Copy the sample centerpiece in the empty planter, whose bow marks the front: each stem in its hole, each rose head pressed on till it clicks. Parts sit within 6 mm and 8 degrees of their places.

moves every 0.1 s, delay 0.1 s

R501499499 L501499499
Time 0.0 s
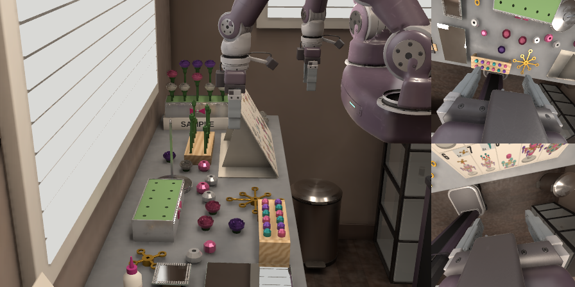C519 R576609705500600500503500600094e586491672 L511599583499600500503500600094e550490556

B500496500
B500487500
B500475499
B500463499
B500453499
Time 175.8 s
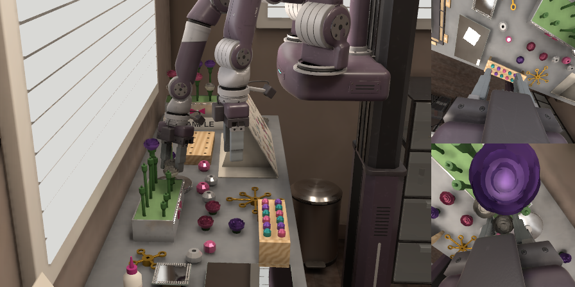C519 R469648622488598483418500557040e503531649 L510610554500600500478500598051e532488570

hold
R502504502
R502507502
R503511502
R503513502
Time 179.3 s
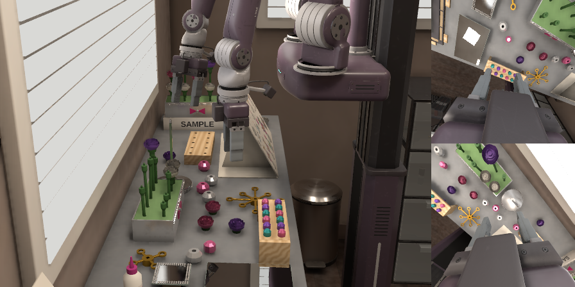C519 R479605650485597480418499557059e519489672 L509610554500600500478500598051e531488570

R522497557510503503500
R522497557511503503500
R522498557509503501500
R523499557507502500500
R523499556504501498500
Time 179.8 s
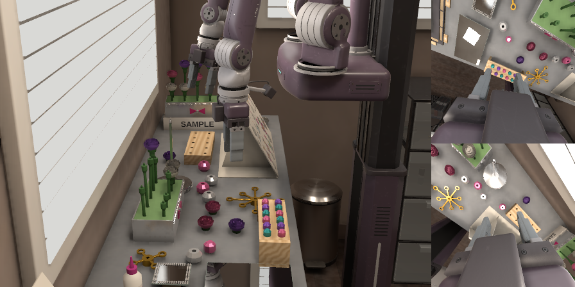C519 R489604679481598494421488560059e526483685 L509610553500600500478500598051e531488570

R524498555500500498500e520499533
R524498554496500498500e512500520 Le497498498
R524498553492500499500
R522497551489499500500
R521498550488499502500
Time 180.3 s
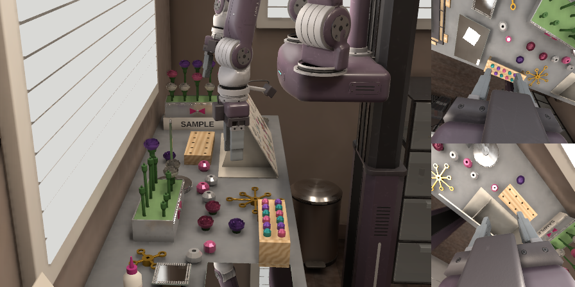C519 R500602706483597484420496560059e538484703 L510610554500600500478500598051e531488569

R521497551489500503500e520512532 Le499500500
R521496553493500503500
R521496553
R520496553499501500500
R520497553499501500500
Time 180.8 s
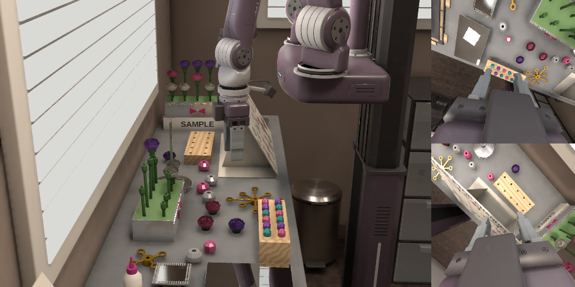C519 R510600734479593472420500560059e546489720 L510610554500600500478500598051e531488569

R521497554499501501500
R521498554500501501500
R521497554501501501500
R521497554501501502500
R521498554503501503500
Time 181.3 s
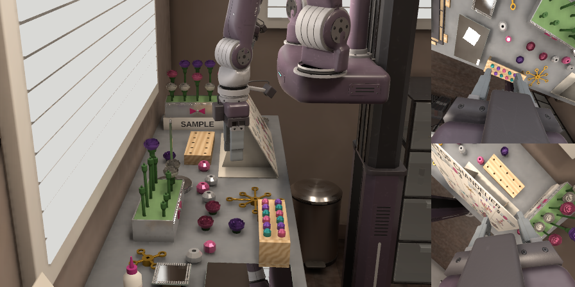C519 R520598762475592470421499562059e552495735 L510610554500600500478500598051e531488569

R520502554505500503500e511514529
R519514549e508520533 Le501500501
R517528542501501500500e506530536
R512543527499501499500e502540532
R506551514497501499500e499543527
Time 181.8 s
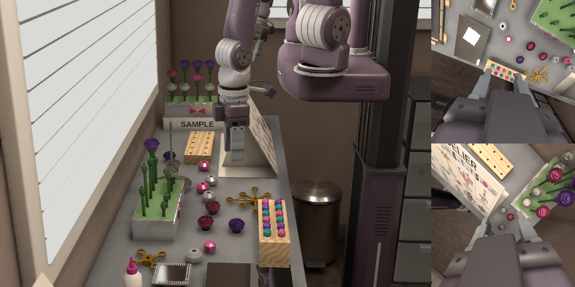C519 R529609785473592472422496562059e555508752 L510610554500600500478500598051e531488569

R502556503497501499500
R501557499497500499500
R501557498499500499500
R501556499
R501552499
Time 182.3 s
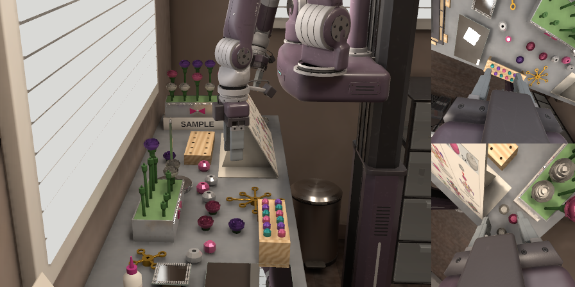C519 R529638786475591467422501562059e554534761 L510610554500600500478500598051e531488569

R501546499
R500538499
R500531499
R501523499
R501516498
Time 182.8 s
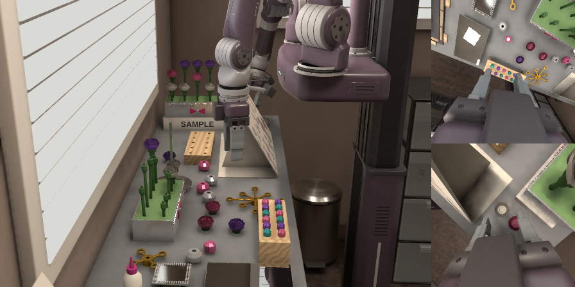C519 R529657786475591467422500562059e554552762 L510610554500600500478500598051e531488569

hold
R500502500
hold
hold
hold
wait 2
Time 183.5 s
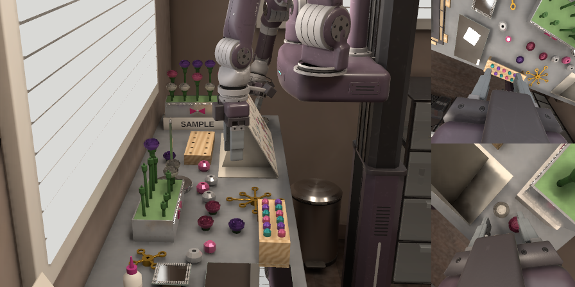C519 R529660786474591468422500562059e554554762 L510610554500600500478500598051e531488569

R500499498
hold
R500498498
hold
hold
R498507495
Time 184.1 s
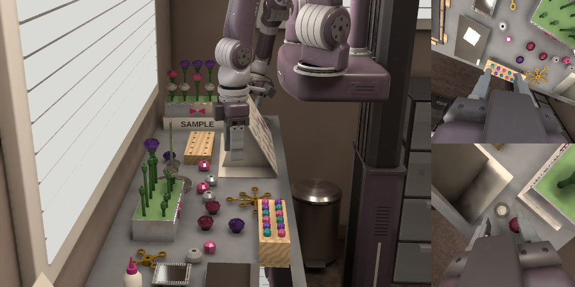C519 R529659785474591468422500562059e554553762 L510610554500600500478500598051e531488569

R496515491
R494520488
R494521488
R494520490
R496516493
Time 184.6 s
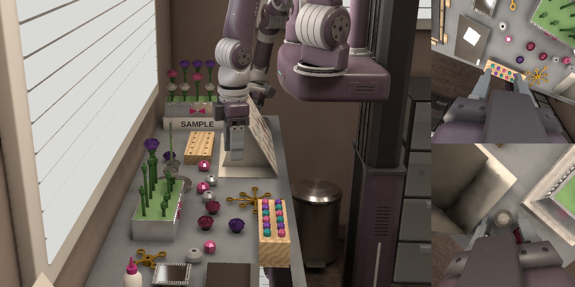C519 R526670780475591468422500562059e551561760 L510610554500600500478500598051e531488569

R498508496
hold
hold
R501499499500500500460
R501499499500500500460
R500499499500500500460
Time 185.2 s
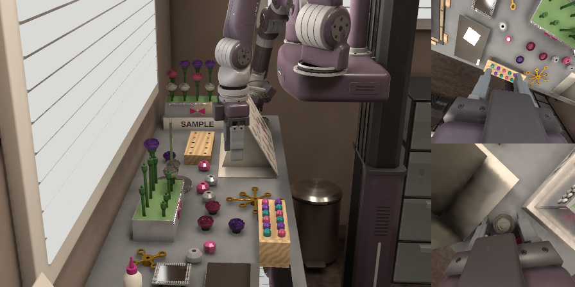C519 R526672780475591468422500562045e551563759 L510610554500600500478500598051e531488569

R500499499500500500490
R500499500500500500490
R501499500500500500490
hold
hold
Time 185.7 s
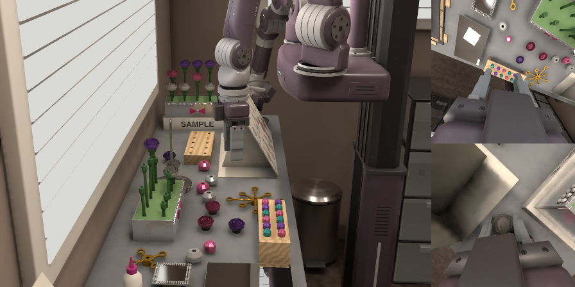C519 R526672780475591468422500562040e551564759 L510610554500600500478500598051e531488569

hold
R500499499
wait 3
R501492499
R501483500
R504472504
R508464508
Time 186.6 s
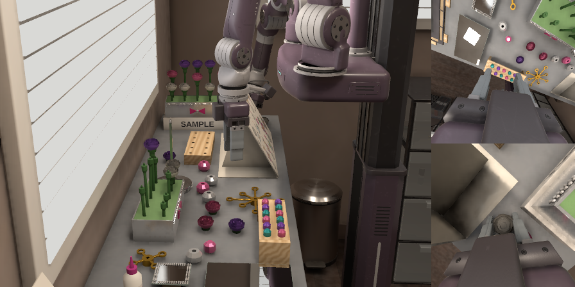C519 R526666780475591469422500562040e551557760 L510610554500600500478500598051e531488569

R510454512
R511449512
R508450508
R503453502
R500450500
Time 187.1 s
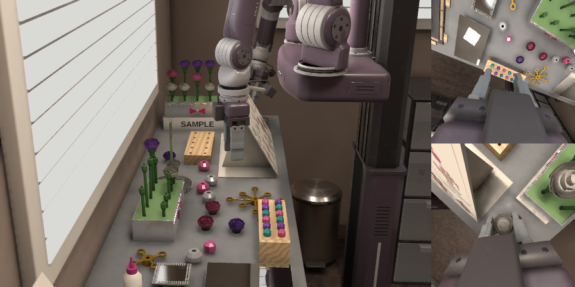C519 R530642785474592469422499562040e554535761 L510610554500600500478500598051e531488569

R500445499
R500443500501500501500
R500442500502500501500
R500442500503499501500
R499443500504499502500
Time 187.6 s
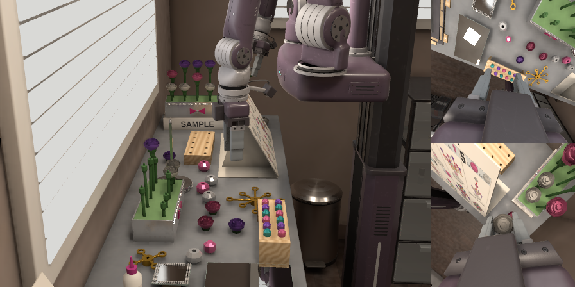C519 R530613786473592473422496562040e556511754 L510610554500600500478500598051e531488569

R498444496505500502500
R496446489505500502500e503455473 Le501500500
R491455475502501502500
R487466461
R485481451496501500500
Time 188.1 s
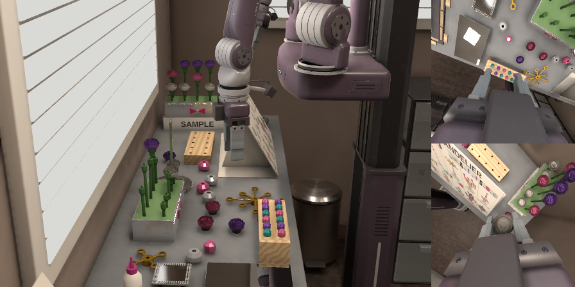C519 R527589776470593479423489563040e557489738 L510610554500600500478500598051e531488569

R484492446494501499500
R484498444492502498500
R484499444493502497500
R485500445498501494500
R486501447504501491500
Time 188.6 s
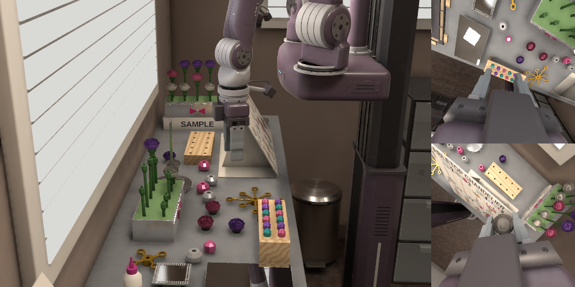C519 R519587748475593473425499566040e553481723 L510610554500600500478500598051e531488570

R486501447509502490500
R486500448512503492500
R485500449514504496500
R485500451513505499500
R485500452511505502500
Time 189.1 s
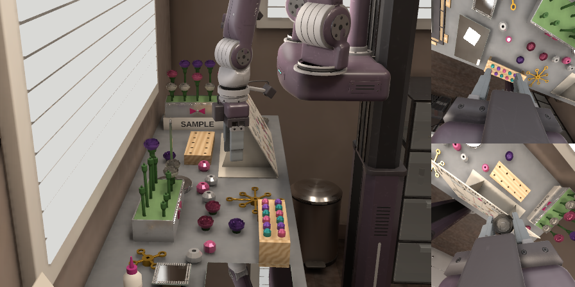C519 R511588721485599496429492570040e551474701 L510610554500600500478500598051e531488570

R484499453508504505500
R482499450503503508500
R480499446498503510500
R480499444494502509500
R481499442492501508500
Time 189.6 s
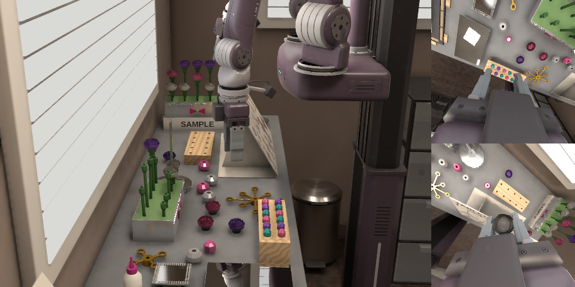C519 R502589695473596502436480574040e548471691 L510610554500600500478500598051e531488570

R481498440492500507500
R482497439491500506500
R482496439491500504500
R482496439491499503500
R483497440491499501500
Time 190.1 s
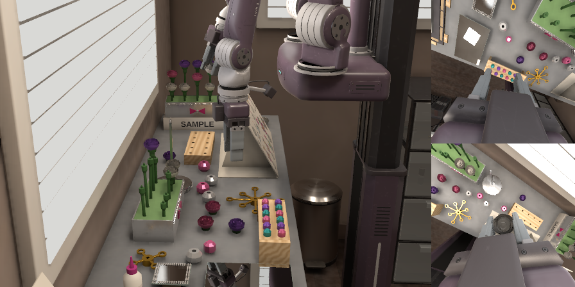C519 R493589665464593490438484577040e543474681 L510610554500600500478500598051e531488570

R483497441492499500500
R484497441493499500500
R484497442493499499500
R486497450494499499500
R489496460495499499500
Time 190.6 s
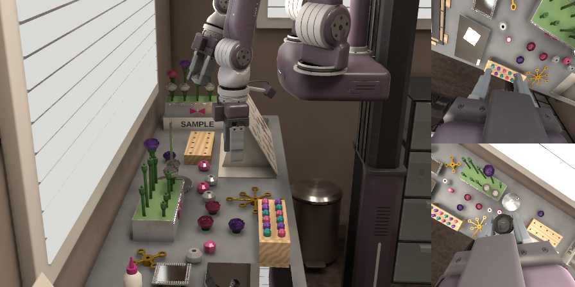C519 R485590637466592480437494578040e534477667 L509610553500600500478500598051e531488570

R491496466
R492497468497500499500
R492499469497500499500
R492498470
R493497472499500500500
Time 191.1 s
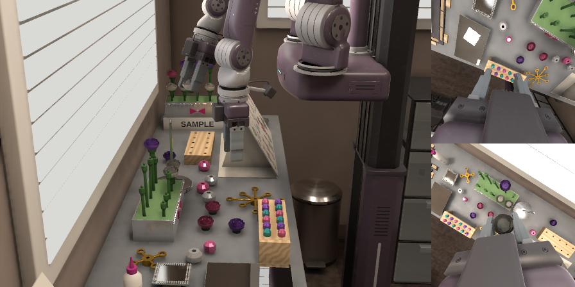C519 R480590621468591475437499577040e529479659 L509610553500600500478500598051e531488570

R493498470499501499500
R489499462
R486500452500502501500
R485500447500502501500
R485500447499502501500
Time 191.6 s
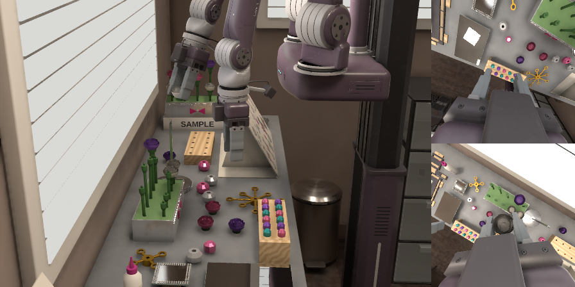C519 R474590599468592476439499579040e526487647 L509610553500600500478500598051e531488570

R485502448499502501500
R485507449
R486518454499501500500
R489531462498501500500
R494543475498501501500
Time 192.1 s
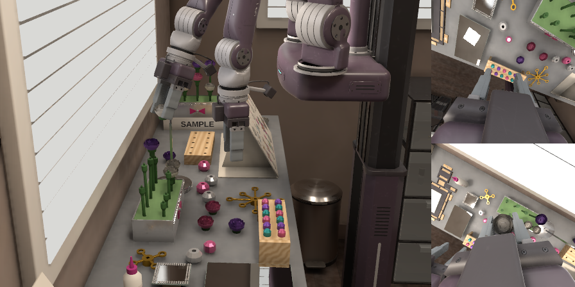C519 R466597574468592477441500581040e522508633 L509610553500600500478500598051e531488570

R498551488
R500555497
R501554500
R502550501
R502545502
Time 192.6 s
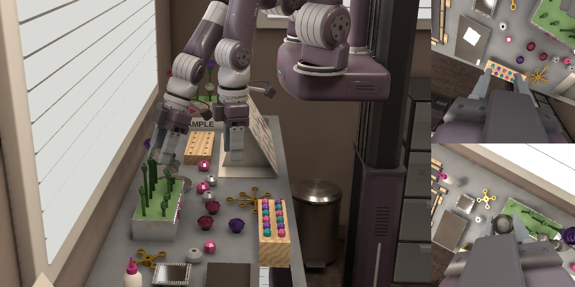C519 R465625570467591477442500581040e518530627 L509610554500600500478500598051e531488570

R502538502
R501530502
R501522501
R502515501
R502507501
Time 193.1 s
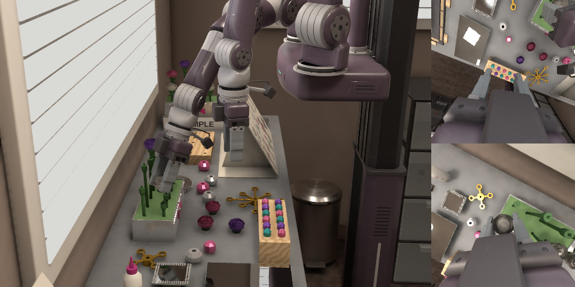C519 R465640570467591476442500581040e518543627 L509610554500600500478500598051e531488570

hold
hold
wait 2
R501498502
R502498503
hold
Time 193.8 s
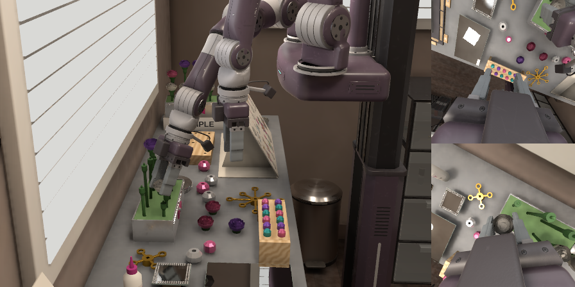C519 R465640571467591476441500581040e518543627 L509610554500600500478500598051e531488570

hold
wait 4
R503504503
R505509504
R505511504
R502509502
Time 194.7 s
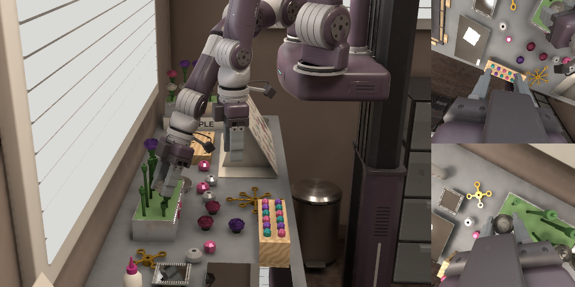C519 R466643572467591476441500581040e518545627 L509610554500600500478500598051e531488570

R497507499
R495506498
R497506499
R499506500
hold
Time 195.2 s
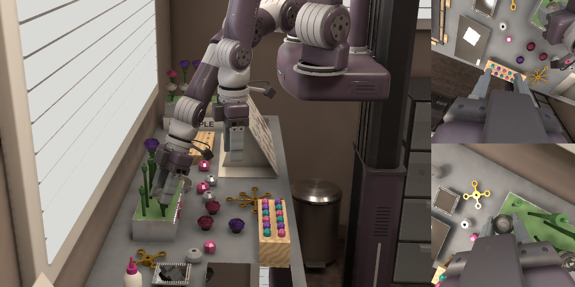C519 R465647571467591476441500581040e518551627 L509610554500600500478500598051e531488570

R501503501
hold
hold
R502505502
R503508503
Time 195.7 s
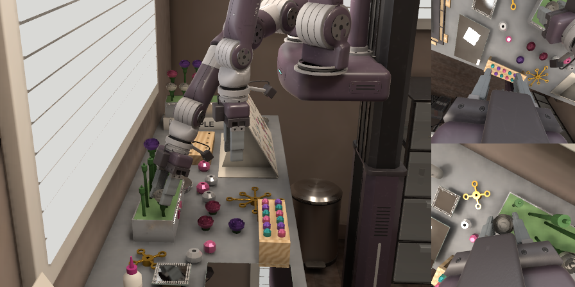C519 R465647571467591476441500581040e518552627 L510610554500600500478500598051e531488570

R503511503
R503514503
R503508503
R503502503
R502500503
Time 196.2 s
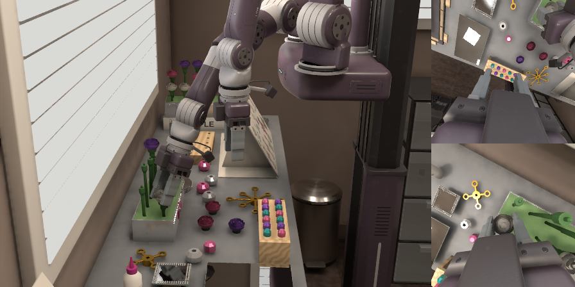C519 R465647571466591476441500581040e518551627 L510610554500600500478500598051e531488569

hold
hold
hold
R502500502500500500511
hold
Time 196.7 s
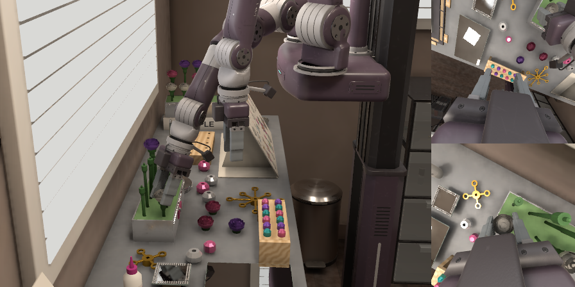C519 R465648571467591476441500581049e518551627 L510610554500600500478500598051e531488570

hold
hold
hold
hold
R503494502
R505489503
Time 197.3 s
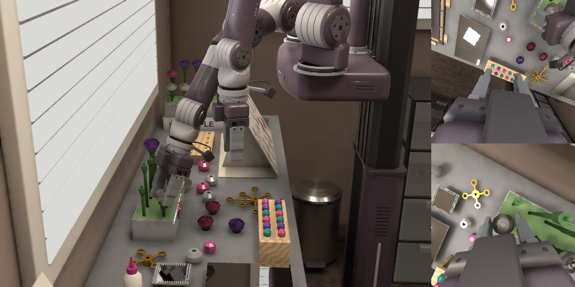C519 R466647572467591476441500581051e518550627 L509610554500600500478500598051e531488570

R507481505
R509475506
R507466505
R503458502
R501451501
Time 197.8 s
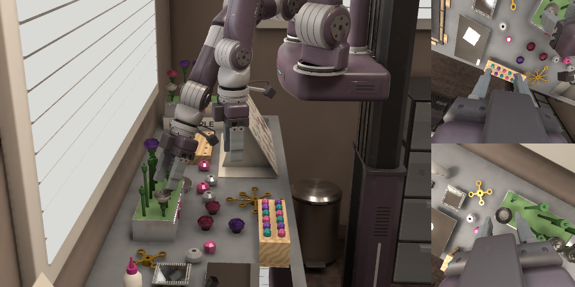C519 R468633573467591475441500581051e519532627 L510610554500600500478500598051e531488570

R501445501
R501443501
R502443502
R503444507
R506446514501501499508
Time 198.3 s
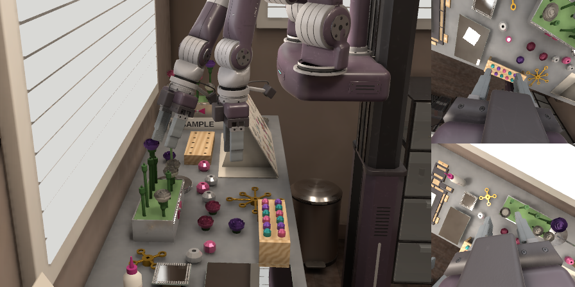C519 R469604574466591476441500581051e522509632 L509610553500600500478500598051e531488570

R511457527
R515469540501501499500
R518483550501501498500
R521493554
R522500554500500496500
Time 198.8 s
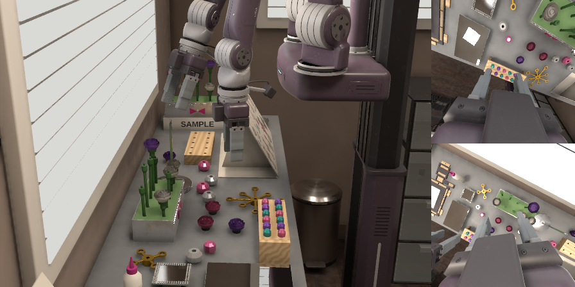C519 R476590595468592476443501582059e528489645 L510610554500600500478500598051e531488570

R522501553499499495500
R521501554500500496500
R521501555502502499500
R520501555503502500500
R520500555503502500500
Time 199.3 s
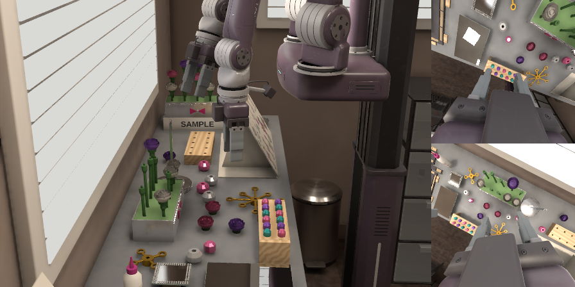C519 R486591623471593477443503582059e531478659 L509610554500600500478500598051e531488570

R520501556504502500500
R520501557504503500500
R519500557505503500500
R519500558506503500500e512493527
R519501558506503500500
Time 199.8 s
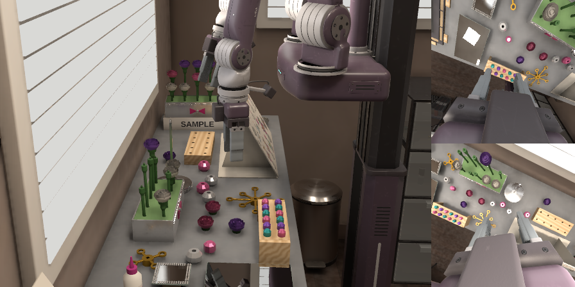C519 R496592651470594484447497585059e536473672 L509610553500600500478500598051e531488570

R520502558506503499500
R520502558506503498500
R520502558507503498500
R520502558508503497500
R521502558508502496500
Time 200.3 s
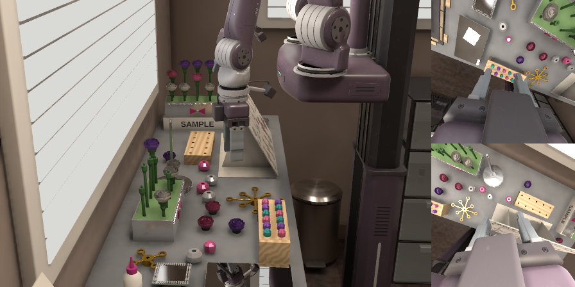C519 R506593680472596495451490586059e541471685 L509610554500600500478500598051e531488570

R522502558507502495500
R523501558507502493500
R523500559506502492500
R521500557505502492500
R520499546504502492500e511501519
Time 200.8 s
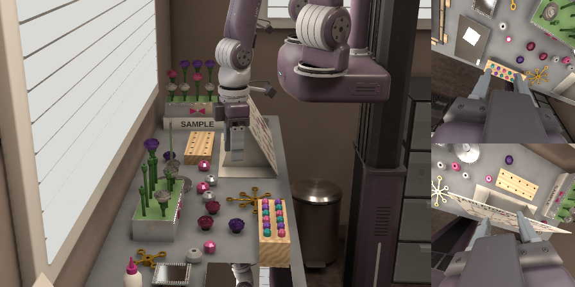C519 R515594708481598505451486586059e542471699 L510610554500600500478500598051e531488570

R518497529501501494500e517500508 Le497498498
R511495521500500496500
R507495519500500498500
R511501519500501498500
R509502519500500497500
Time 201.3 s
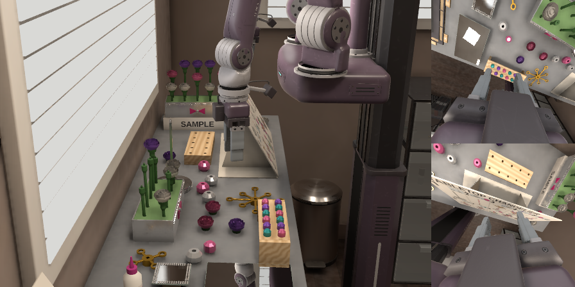C519 R521594719489599506451490587059e547471703 L510610554500600500478500598051e531488569

R511502528499500497500
R516502541496500498500
R520502549493500500500
R521502551492500503500
R520502551493500505500
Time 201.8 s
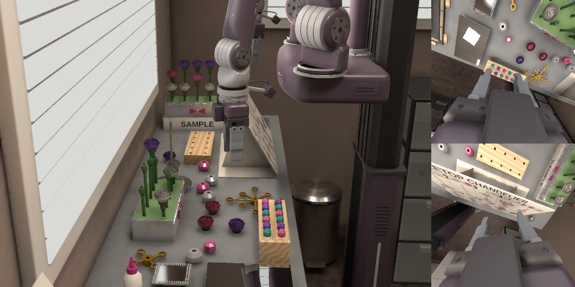C519 R529594740489599496451498587059e551475717 L510610554500600500478500598051e531488569

R519502552494501507500
R518502552495501507500
R518502553498501505500
R519502553500501502500
R520502553501501500500
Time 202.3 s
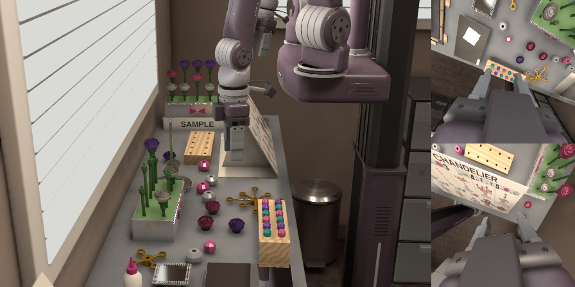C519 R538595767479597488452501588059e559483735 L510610554500600500478500598051e531488569

R521503553501502499500
R521506553502502498500
R519516548
R516528541
R511541530502501499500
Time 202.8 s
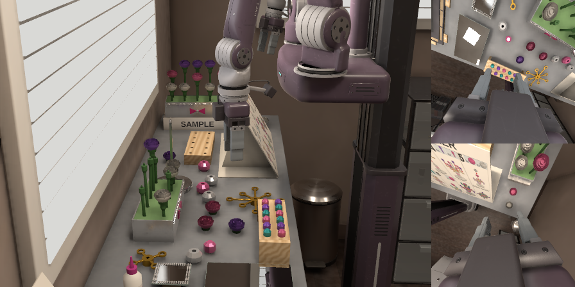C519 R547601793481597489453501588059e564497751 L510610554500600500478500598051e531488569

R506551516
R502555506
R501556500
R501556499
R500556498
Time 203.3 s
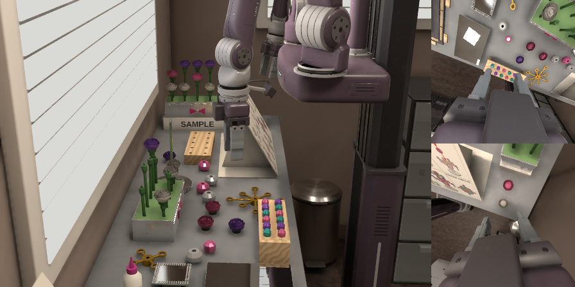C519 R549629798481598490454500589059e564519762 L510610554500600500478500598051e531488569

R500554498
R500548499
R500541499
R500534498
R500526498
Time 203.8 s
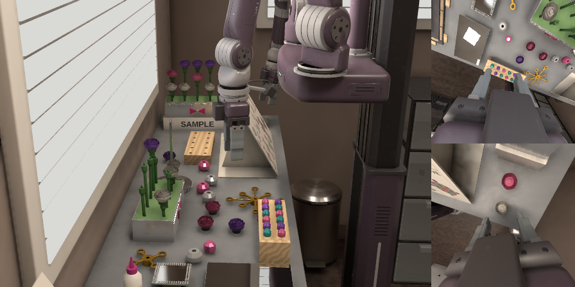C519 R549653798481598490454500589059e563539765 L510610554500600500478500598051e531488569

R500518499
R500510499
hold
hold
hold
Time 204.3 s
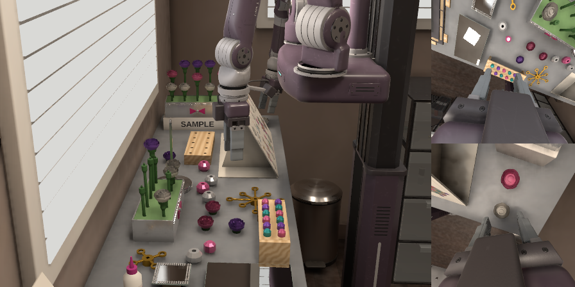C519 R549658798481598491454500589059e563544766 L510610554500600500478500598051e531488569

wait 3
R500499498
R499500498
hold
R500499499
hold
hold
R499504498
